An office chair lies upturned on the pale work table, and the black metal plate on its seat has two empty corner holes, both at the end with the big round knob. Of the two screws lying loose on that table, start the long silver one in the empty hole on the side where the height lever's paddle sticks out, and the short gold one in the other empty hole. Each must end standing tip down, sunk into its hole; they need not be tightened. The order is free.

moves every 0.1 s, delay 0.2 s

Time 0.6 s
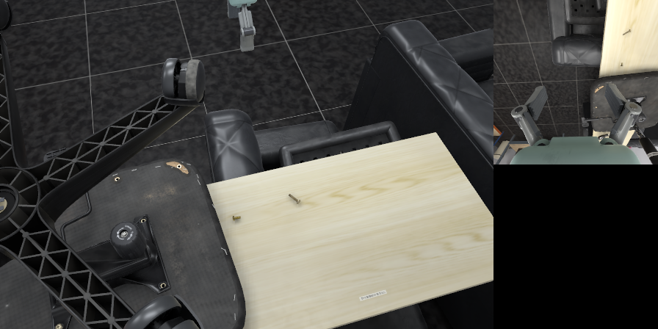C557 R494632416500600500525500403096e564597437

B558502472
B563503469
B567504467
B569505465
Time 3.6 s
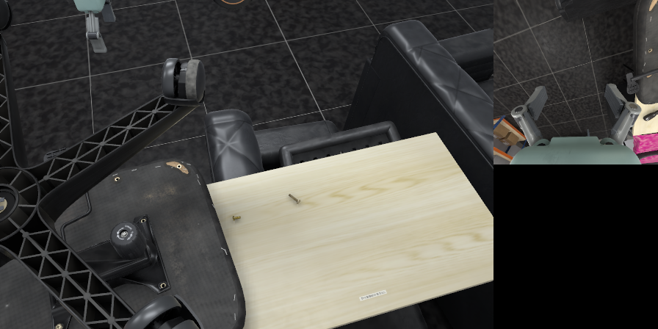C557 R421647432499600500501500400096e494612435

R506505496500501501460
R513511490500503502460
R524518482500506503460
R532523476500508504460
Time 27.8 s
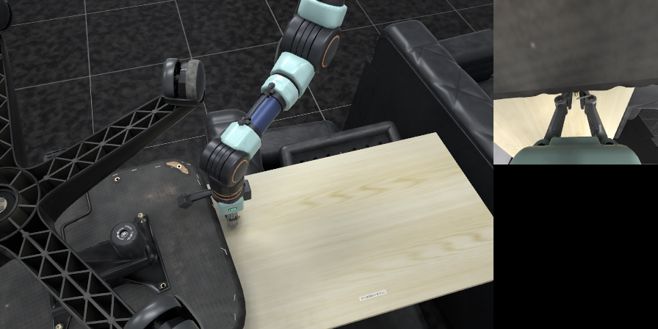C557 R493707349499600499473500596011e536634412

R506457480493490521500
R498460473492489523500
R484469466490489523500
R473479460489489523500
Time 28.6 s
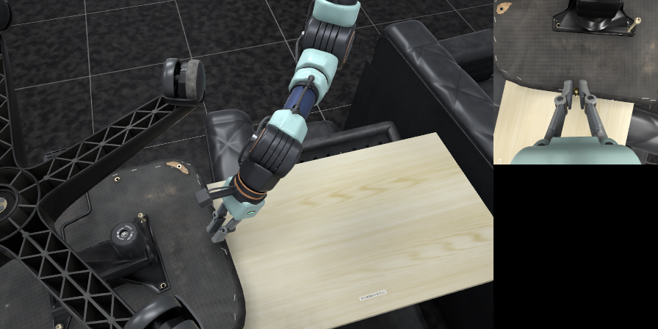C557 R482685326449580469447499585011e543636414

R475501475492494512500
R480503481494496508500
R485503487
R491502493499499502500
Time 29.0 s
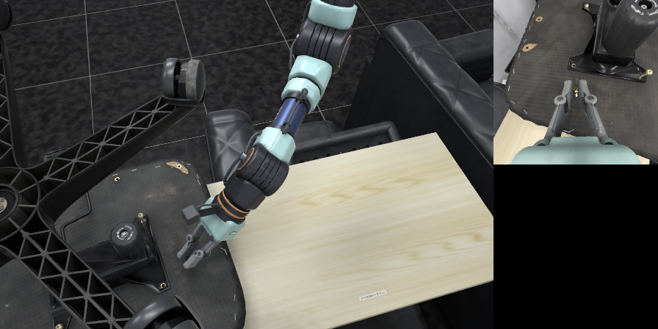C557 R472685314439566455440500580011e539634409

R496502497
hold
hold
hold
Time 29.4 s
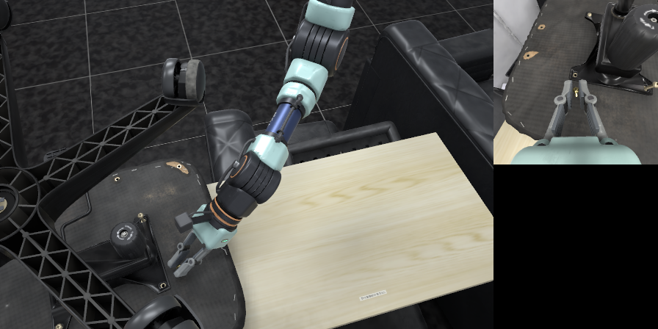C557 R469686312439564454440499580011e538633406

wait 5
R499500499499500501500
R497500498497500503500
R495500497496500505500
R495500496496500505500
R495500496496500505500
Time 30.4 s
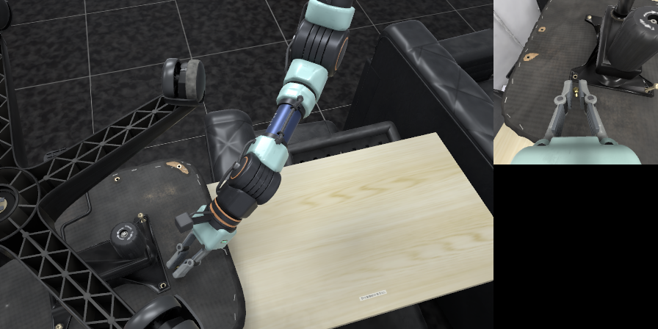C557 R468686312436561452440500580011e538633406

R495500496496500506500
R495500496496500506500
R495500496496500505500
R495500496496500505500
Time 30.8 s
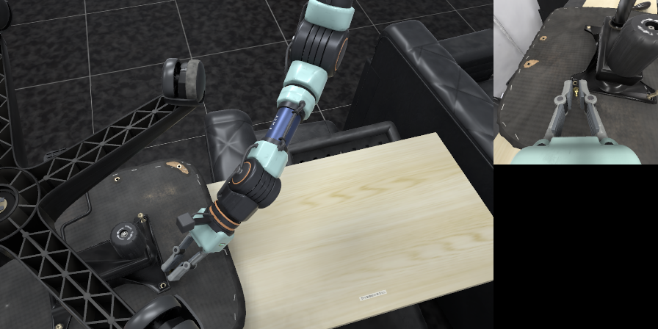C557 R466686310432554449440499580011e537632406

R495501497496500505500
R496500496496500505500
R495500497496500505500
R495500497497500505500
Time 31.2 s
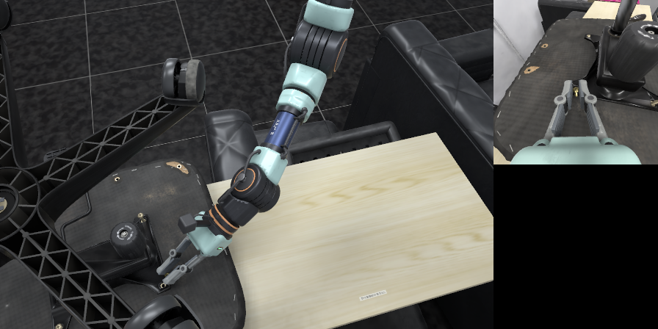C557 R464686308429545446440500580011e536631403

R495501497497500504500
R496501496497500504500
R496501496497500504500
R497502497498500503500
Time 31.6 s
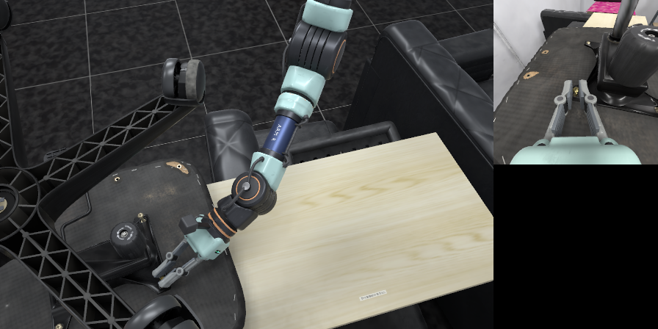C557 R462686307426539444440500580011e535630401

R498502497
R499503499499500500500
R500504500
R500505501
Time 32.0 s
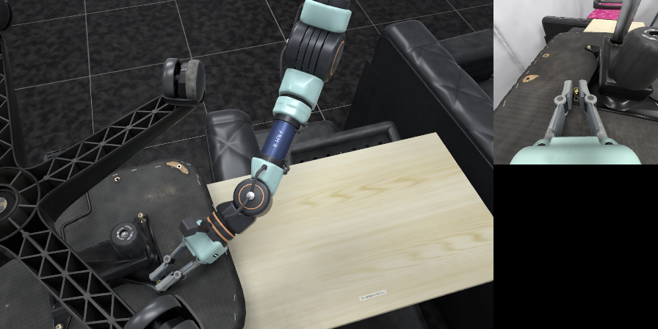C557 R461687306425535444440500580011e534628398

R500505500
R500504500
R500503500
R500502500
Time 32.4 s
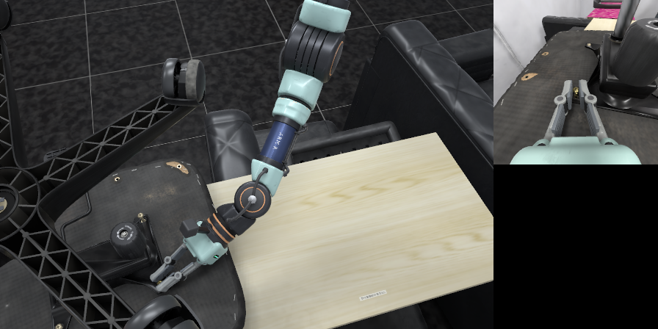C557 R461689306425534443440500580011e533627397

hold
R500500500
hold
hold
hold
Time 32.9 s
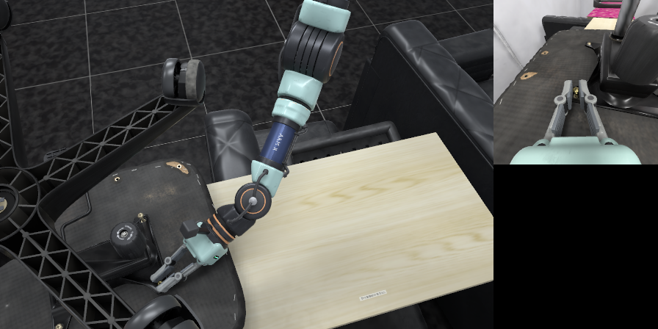C557 R461690306425534443440500580011e532627396

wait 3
R500499500
R500497500
R500497500
R500498500500500501500
R500500501
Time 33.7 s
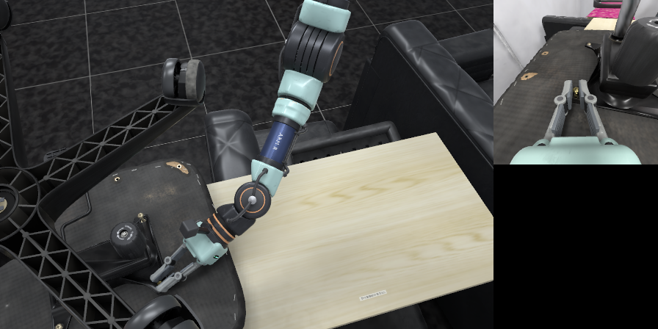C557 R461689306425535443440500580011e533627396

R500502501
R500503501
R500502500
R500502500
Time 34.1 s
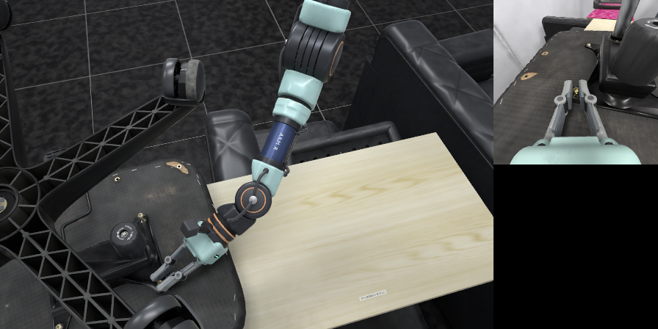C557 R461689306425534443440500580011e533627397

R500502500
hold
R500500500
hold
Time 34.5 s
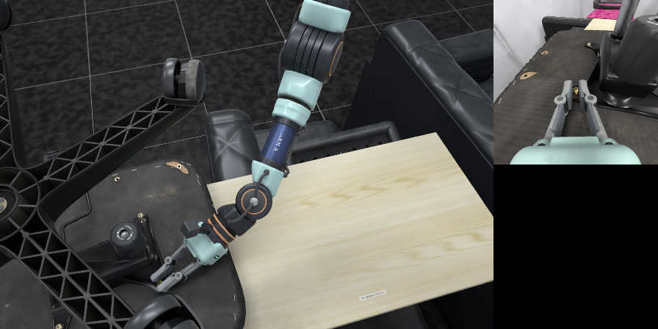C557 R461690306425534443440500580011e532627396

hold
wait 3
R500499500
R500497500
R500497500
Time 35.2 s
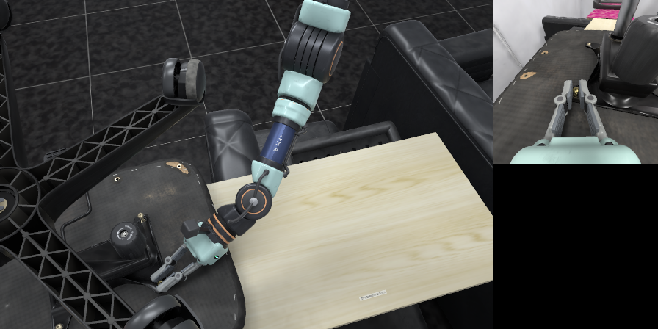C557 R461690306425534443440500580011e532627396

R500498499
R501499499
R501501499
R501503501
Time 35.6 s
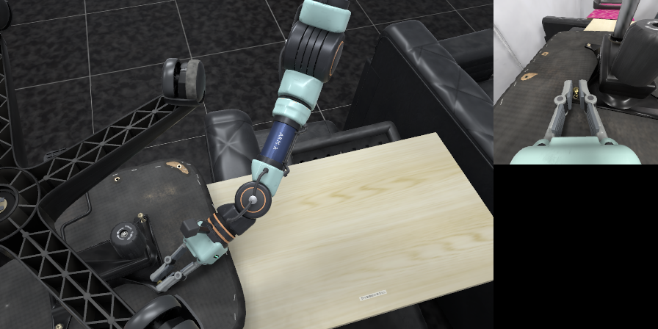C557 R461689306425534443440500580011e533627397

R500503500
R500503500
hold
hold
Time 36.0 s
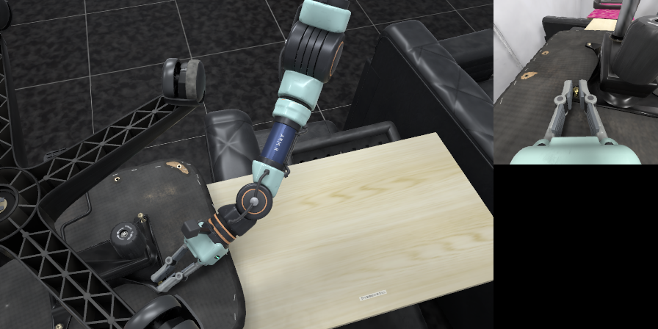C557 R462690306425534443440500580011e533626396

R499501500
hold
R500502500
R501502500
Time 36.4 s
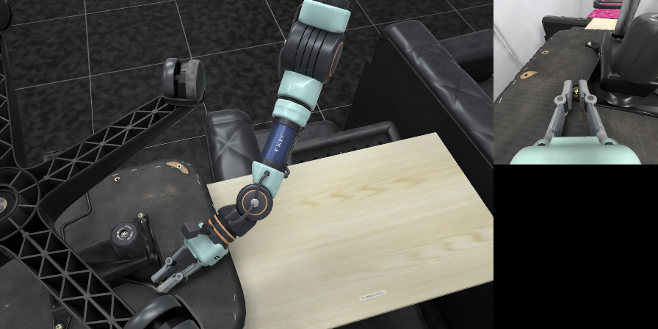C557 R461690306425534443440500580011e532626395

hold
R500501500
hold
R500500500
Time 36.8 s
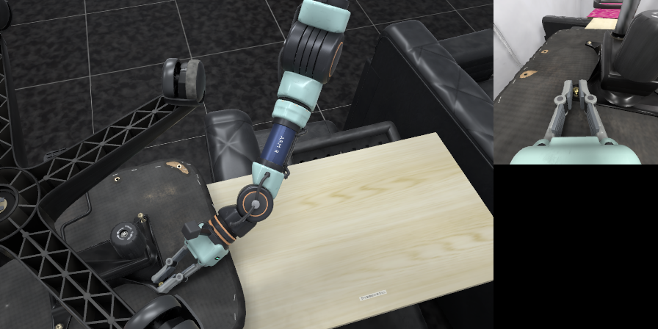C557 R462691306425534443440500580011e532626394

hold
hold
hold
hold
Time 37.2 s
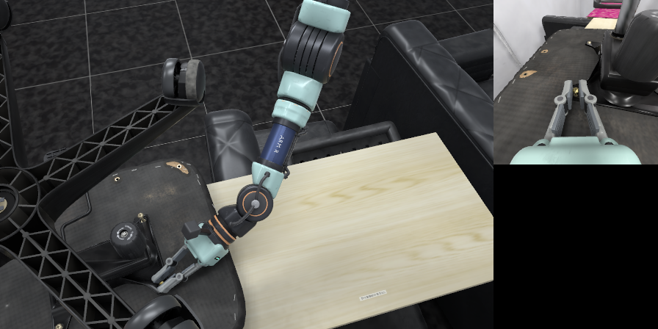C557 R462691306425534443440500580011e532626395

hold
R500500500500500500511
hold
hold
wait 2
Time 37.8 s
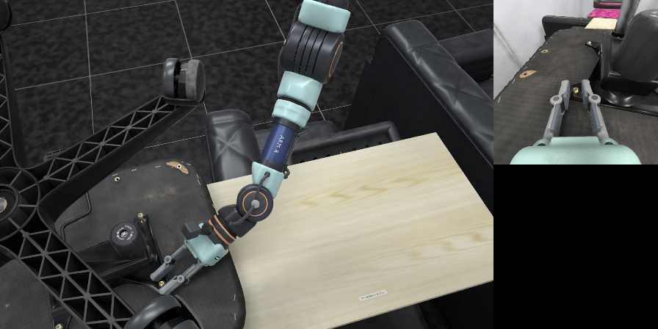C557 R462691306425534443440500580022e532626395

hold
R506496501500500499500
R513492500501499498500
R524490492504498495500
R531490482507498492500
R535491480510498487500
